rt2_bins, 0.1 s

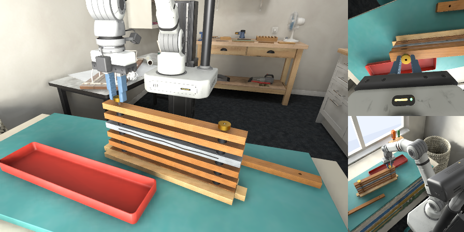R 605 46 225, 0 0 -100, 13 99 0, 25. Base. Camera 1041 370 429, -84 -30 -45, -34 94 1

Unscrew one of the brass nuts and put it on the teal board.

0 128 128 129 128 128 128 255 128 128 128
